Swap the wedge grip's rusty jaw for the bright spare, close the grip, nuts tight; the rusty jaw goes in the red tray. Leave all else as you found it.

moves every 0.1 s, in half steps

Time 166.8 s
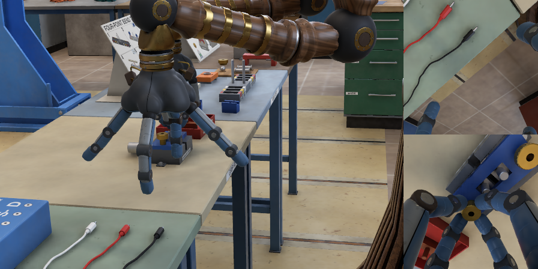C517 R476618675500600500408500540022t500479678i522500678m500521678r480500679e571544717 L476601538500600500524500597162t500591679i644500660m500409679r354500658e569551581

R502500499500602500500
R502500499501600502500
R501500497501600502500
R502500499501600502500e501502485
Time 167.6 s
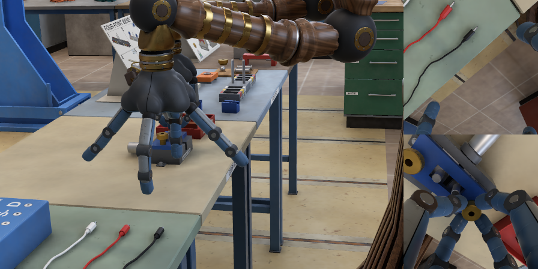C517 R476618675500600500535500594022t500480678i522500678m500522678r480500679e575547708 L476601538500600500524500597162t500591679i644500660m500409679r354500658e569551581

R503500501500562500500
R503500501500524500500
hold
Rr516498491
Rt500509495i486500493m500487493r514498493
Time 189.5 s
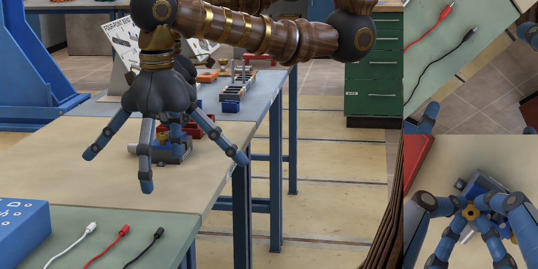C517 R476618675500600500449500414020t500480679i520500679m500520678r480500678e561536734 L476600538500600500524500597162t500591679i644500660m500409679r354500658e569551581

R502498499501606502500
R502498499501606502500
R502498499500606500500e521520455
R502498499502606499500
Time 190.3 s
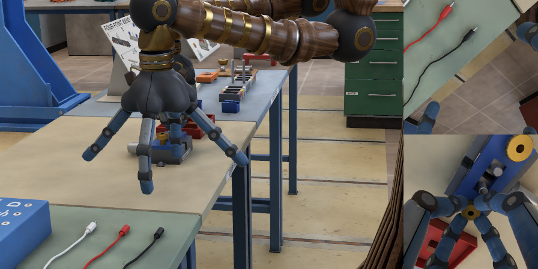C517 R476618675501600500411501546020t500480679i520500679m500520678r480500678e572545715 L476601538500600500524500597162t500591679i644500660m500409679r354500658e569551581

R503498501501600502500
R503498501500600500500
R503496501500600500500e501502489
R503498501501598502500
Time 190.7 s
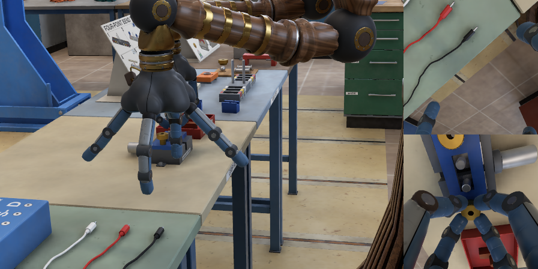C517 R476618675501600500477500597020t500480679i520500679m500520678r480500678e574546710 L476601538500600500524500597162t500591679i644500660m500409679r354500658e569551581

R503498501501598502500
R503496501500596500500
R503498501500596500500
R503498501500570500500
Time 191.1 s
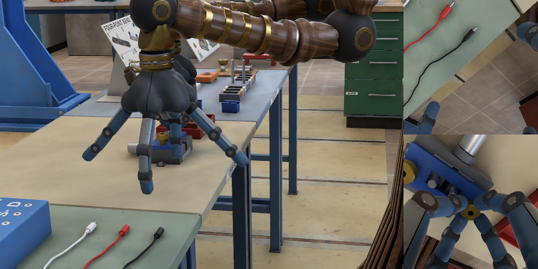C517 R476618675500600500546500589020t500480679i520500679m500520678r480500678e575547707 L476601538500600500524500597162t500591679i644500660m500409679r354500658e569551581

R503496501500530500500
hold
R503498501501500502500
hold
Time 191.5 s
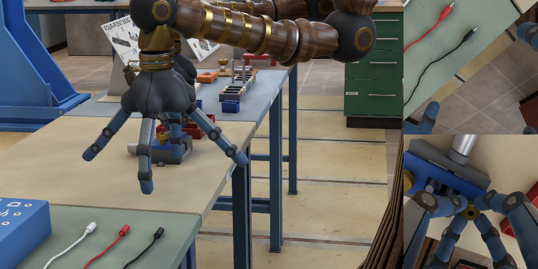C517 R476618675500600500552500585020t500480679i520500679m500520678r480500678e576547706 L476601538500600500524500597162t500591679i644500660m500409679r354500658e569551581

Ri485502492m499485492r514498493
R503496501t500505498i493501497m500493497r507499497
R503496501500496500500t500499500i500499500m501500500r500501500
R503496501500490500500i501500500m500501500r499500500
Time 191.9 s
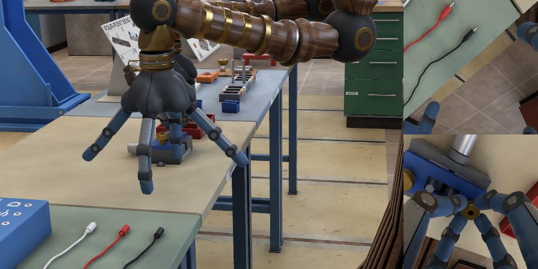C517 R476618675500600500550500586023t500479679i521500679m500522679r478500679e576547706 L476601538500600500524500597162t500591679i644500660m500409679r354500658e569551581

R503498501500480500500t500499499i501500499m500501499r499500499
R503498501500456500500t500498499i502500499m500502499r498500499e490496514
R503498501500426500500t500497500i503500500m500503500r497500500
R503498503500408500500t500496500i505499500m501505500r495500500
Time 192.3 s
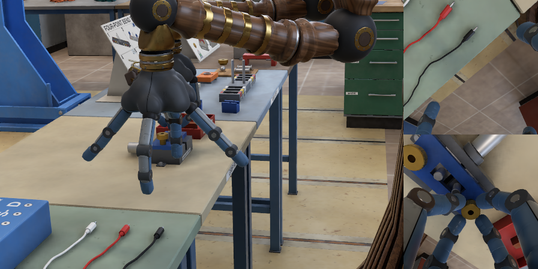C517 R476617675500600500511500599029t500476679i524500679m499524679r476500678e575547708 L476601538500600500524500597162t500591679i644500660m500409679r354500658e569551581

R503500501500402500500i503500500m501503500
R503498501500400500500t500498500r498500500
R503498501500400500500r500500501e485494524
R501498502500400500500r500500501
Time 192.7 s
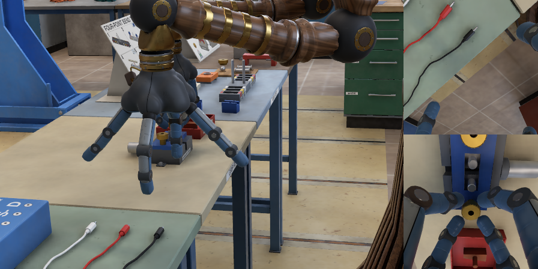C517 R476617675500600500439499579033t500473679i526500679m500527678r473500679e574546711 L476601538500600500524500597162t500591679i644500660m500409679r354500658e569551581

R501500504499400498500
R503500501499400498500
R503498501500400500500e481488532
R504498501500400500500
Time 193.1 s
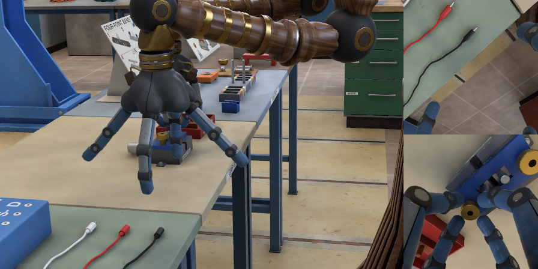C517 R476617675500600501401500514034t500473679i526500679m500527678r473500679e571544716 L476601538500600500524500597162t500591679i644500660m500409679r354500658e569551581

R503498503500400500500
R503498501499400498500e473482543
R501498502499400498500
R501498502499400498500
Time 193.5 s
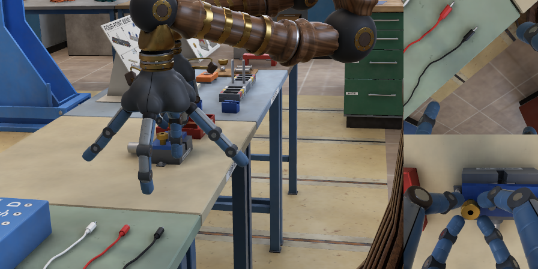C517 R476618675500600501419500441034t500473679i526500679m500527678r473500679e567541725 L476601538500600500524500597162t500591679i644500660m500409679r354500658e569551581

R503498501497400499500e466472548
R503498501498400501500
R503498503500400500500
R503498501499400498500
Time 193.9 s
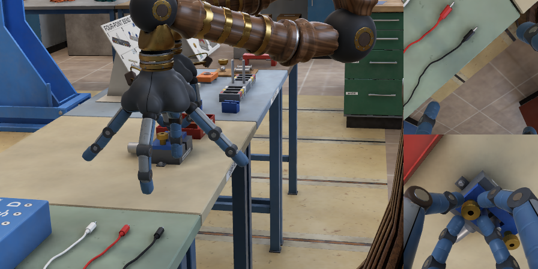C517 R476618675500600501483501401034t500473679i526500679m500527678r473500679e560535735 L476601538500600500524500597162t500591679i644500660m500409679r354500658e569551581

R500498500499400498500e450454547
R501498502499400498500
R503496501497400499500
R503496501498400501500
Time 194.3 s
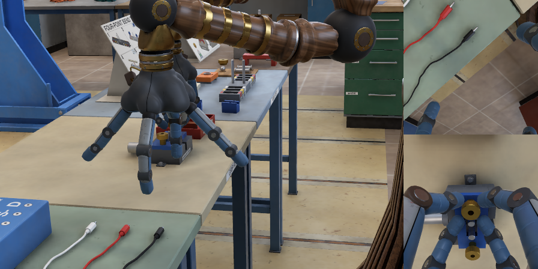C517 R476618675500600500556500417034t500473679i526500679m500527678r473500679e550525745 L476601538500600500524500597162t500591679i644500660m500409679r354500658e569551581

R502496499498400501500
R502498499499400498500
R503498501499400498500
R501498502498400501500
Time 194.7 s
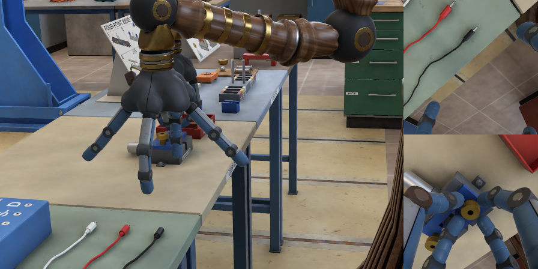C517 R476618675500600500598500480034t500473679i526500679m500527678r473500679e541515750 L476601538500600500524500597162t500591679i644500660m500409679r354500658e569551581

R500498500498400501500
R503498501499422498500
R503496501499464498500
R503498501500492500500
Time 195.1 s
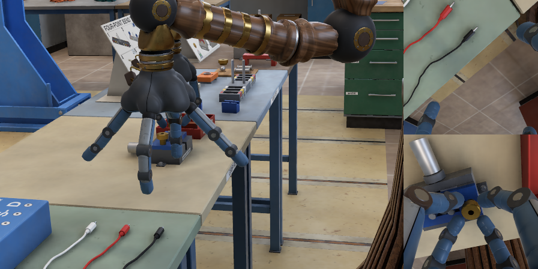C517 R476617675500600500597500525034t500473679i526500679m500527678r473500679e534507752 L476601538500600500524500597162t500591679i644500660m500409679r354500658e569551581

R503498501
hold
Rt500505500i495500500m500496500r505500500
R503500501498502501500
R503502501498504501500t500505500i495500500m500496500r506500500
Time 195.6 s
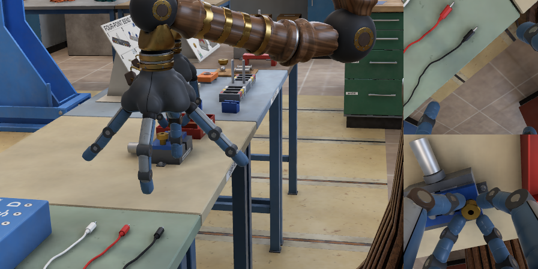C517 R476617675500600500597500525027t500477679i523500679m500524679r476500679e534507752 L476601538500600500524500597162t500591679i644500660m500409679r354500658e569551581

R503502501500508500500t500505500i495500500m500495500r506500500
R502500499500520500500t500500501i495500500r503500500
R502500499500536500500t500501500i499500500m500499500r503500499
R503500501500558500500t500507496i490500494m499491495r511499494
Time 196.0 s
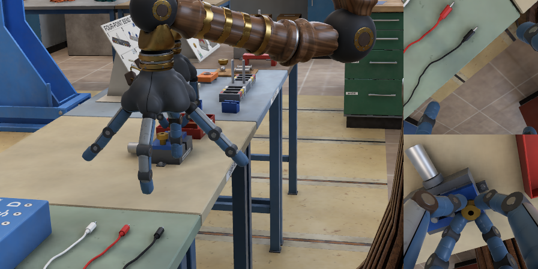C517 R476618675500600500600500509023t500479680i521500680m501522679r479500680e536510752 L476601538500600500524500597162t500591679i644500660m500409679r354500658e569551581

R503500501500582500500t500514492i481500488m499482489r520499488e529536486
R502500499500596500500t500518490i474501484m499476485r526499484
R502498499501600502500t500517490i475501485m499477486
R504498499501600502500
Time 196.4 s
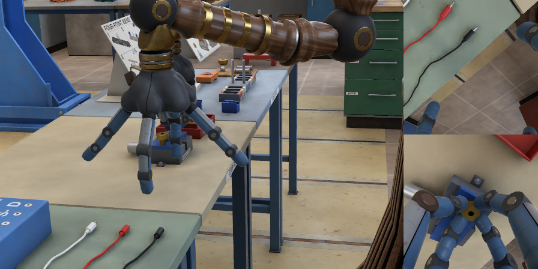C517 R476618675500600500583500444020t500481678i520500679m501520678r480500679e545519748 L476601538500600500524500597162t500591679i644500660m500409679r354500658e569551581

R502498499500600500500t500516491i476500485
R502498499500598500500
R502498499503598501500
R502498499503600501500e533538461
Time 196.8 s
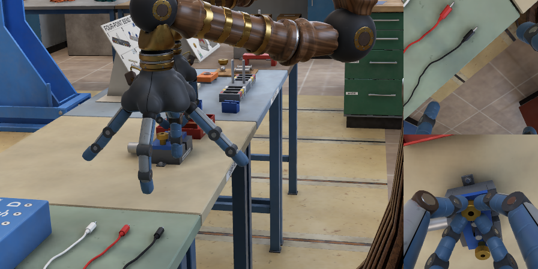C517 R476618675500600500531500405020t500481678i520500678m501520678r480500679e555529741 L476600538500600500524500597162t500591679i644500660m500409679r354500658e569551581

R502498499500600500500
R502498499500598500500
R502498499501598502500
R502498499501600502500
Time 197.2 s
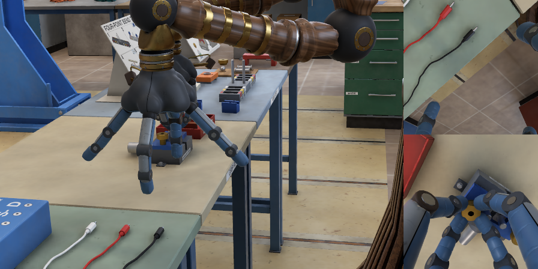C517 R476618675500600500448500414020t500481678i520500678m501520678r480500679e563538732 L476600538500600500524500597162t500591679i644500660m500409679r354500658e569551581

R502498499501600502500e523524456
R502498499503598501500
R500498500500598500500
R500498500500600500500
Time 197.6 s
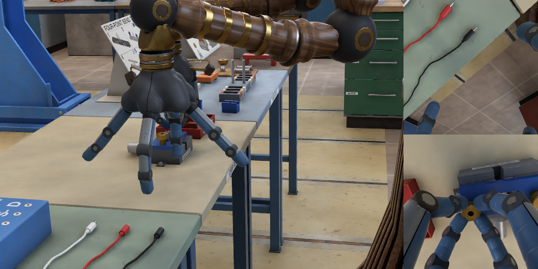C517 R476618675501600500404501474020t500481678i520500678m501520678r480500679e569543722 L476601538500600500524500597162t500591679i644500660m500409679r354500658e569551581

R503496501501600502500e512510468
R503498501501598502500
R501498502501598502500
R503496501501600502500
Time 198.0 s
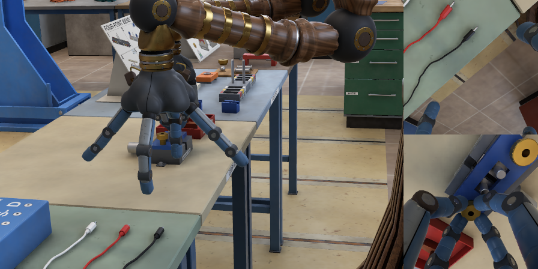C517 R476618675501600500408501539020t500481678i519500678m501520678r480500679e572545714 L476601538500600500524500597162t500591679i644500660m500409679r354500658e569551581

R503498501501600502500i476501485r525498485
R501498502500586500500
R503496501500564500500
R503496501501550502500e499500498
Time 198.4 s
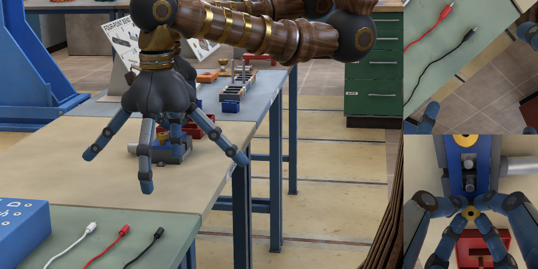C517 R476618675501600500458501591020t500481678i520500678m501520678r480500679e574546710 L476601538500600500524500597162t500591679i644500660m500409679r354500658e569551581

R503498501501546502500
R503498501500546500500t500514492i479502488m497481489r522497488
R503496501500546500500t500515491i477503486m497479488r524496486
R501496502501546502500t500516490i475503485m496478487r524495485
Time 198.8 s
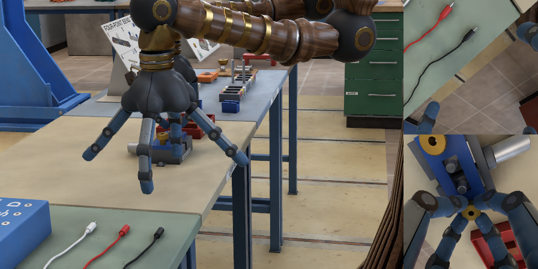C517 R476618675501600500492500600020t500481678i520499679m502520678r481501679e574546709 L476601538500600500524500597162t500591679i644500660m500409679r354500658e569551581

R501498502501546502500i475504485m495478487
R501498502500546500500
R501496502500546500500
R501496502500536500500i475506485m492478487r524492486
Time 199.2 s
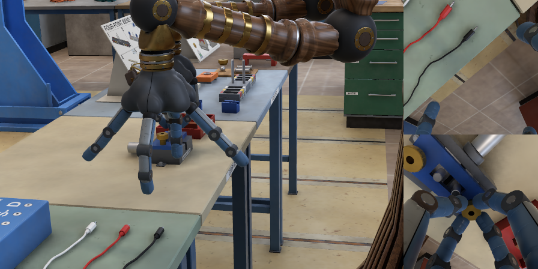C517 R476618675501600500526500597020t500481678i520497679m504520678r481503679e575547707 L476601538500600500524500597162t500591679i644500660m500409679r354500658e569551581

R501498502501518502500
R503498501500496500500i475509485m490478487r523490486
Rr524489486
hold
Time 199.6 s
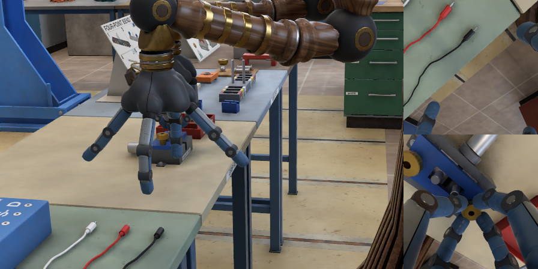C517 R476618675501600500528500596020t500480678i520497679m504520678r481503679e575547707 L476601538500600500524500597162t500591679i644500660m500409679r354500658e569551581

Rt501516491i475510485m490478487r524488486
hold
Rt501513493i481508489m492483490r519496489
Rt500504498i493503497m497494497r507497497
R503498501500500500500t500499500i501500500m500501500r499500500
R503498501500498500500t500499500i501500500m500501500
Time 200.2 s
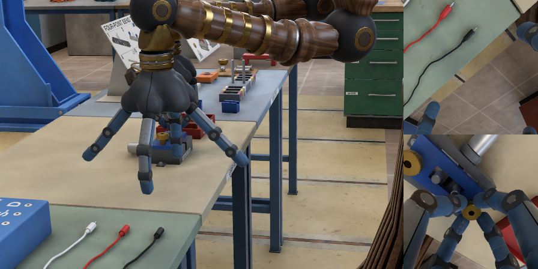C517 R476618675501600500527500596024t500479679i522497679m505522678r479504679e575547707 L476601538500600500524500597162t500591679i644500660m500409679r354500658e569551581

Rt500498500i501500500m499501500r498499500
R503498501500498500500t500498499i502501499m499502499r498499499
R503494501t500494499i506501499m499505499r493499499
R503480501t500489500i512502499m497512500r488498499
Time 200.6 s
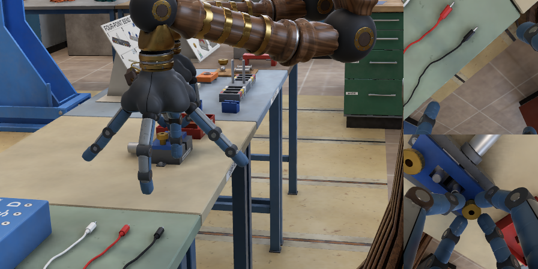C517 R476617675501600500526500597032t500474678i526498678m504526677r475503678e575546707 L476601538500600500524500597162t500591679i644500660m500409679r354500658e569551581

R503464503500498500500t500485501i515502500m497516501r484498500
R505444509500490500500t500483501i517502501m497518501r482498501
R507432521498482501500t500484500i517501501m499517501r483499501
R514430552500472500500
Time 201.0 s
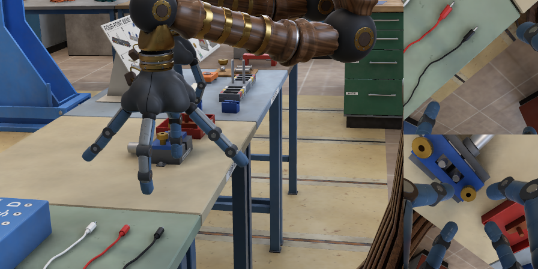C517 R477605678500600499516501599074t500453679i546500679m501546679r454501679e576547707 L476601538500600500524500597162t500591679i644500660m500409679r354500658e569551581

R521436586500464500500t500495500
R527454609500460500500
R530474619502460499500
R528488619501460497500
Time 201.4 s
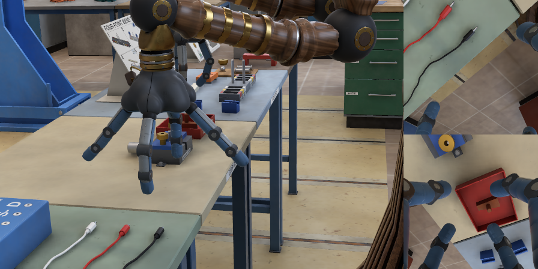C517 R481596698499600499490501599080t500450679i550500679m501550679r451501679e583549708 L476601538500600500524500597162t500591679i644500660m500409679r354500658e569551581

R526496614501462497500m499500500
R524498600502468499500
R521500580502474499500r500499500e510500516
R515500556502482499500
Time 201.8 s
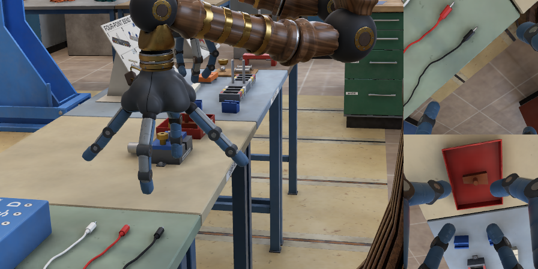C517 R486596719499600499466501594080t500450679i550500679m500550679r451500679e587549710 L476601538500600500524500597162t500591679i644500660m500409679r354500658e569551581

R510498537502490499500
R507498514502494499500
hold
R503500501
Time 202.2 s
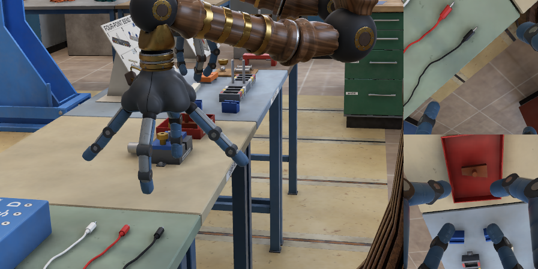C517 R487596724500600500460500592080t500450679i550500679m500550679r451500679e588549710 L476601538500600500524500597162t500591679i644500660m500409679r354500658e569551581

hold
hold
hold
hold
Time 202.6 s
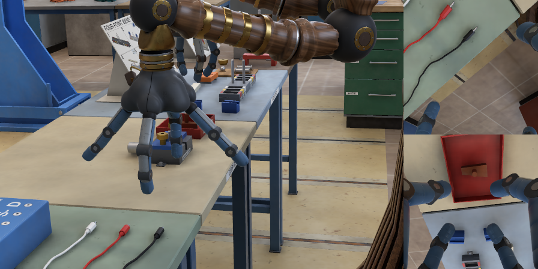C517 R487596724500600500461500592080t500450679i550500679m500550679r451500679e588549710 L476601538500600500524500597162t500591679i644500660m500409679r354500658e569551581

hold
hold
hold
hold
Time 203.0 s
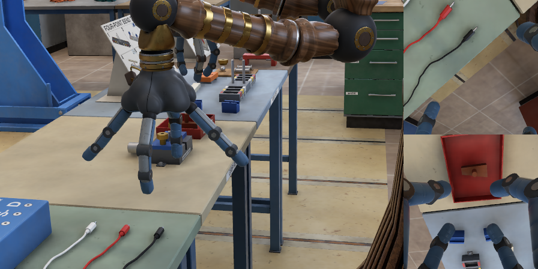C517 R487596724500600500461500592080t500450679i550500679m500550679r451500679e588549710 L476601538500600500524500597162t500591679i644500660m500409679r354500658e569551581

done
